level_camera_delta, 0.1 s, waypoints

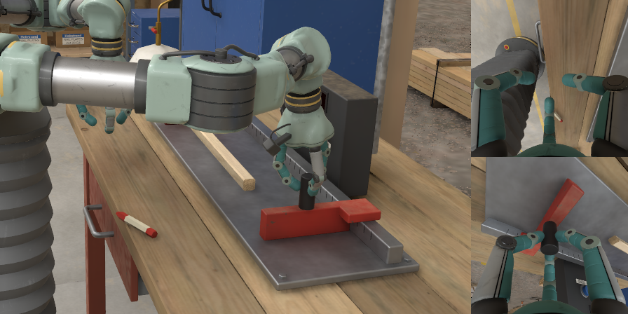R 151 518 1251, 14 98 15, -34 -9 94, 21, tips 0 -18 145, 16 10 145, -17 10 146. L -234 519 1513, 0 100 0, 73 0 69, 48, tips 0 30 135, 28 -16 137, -28 -17 137. Camera 619, 2 35 93, 100 -5 0

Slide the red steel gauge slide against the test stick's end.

R476502572500500500486t500524487i471483479m530482478 L500500500500500500499t500504500i498501495m502501495
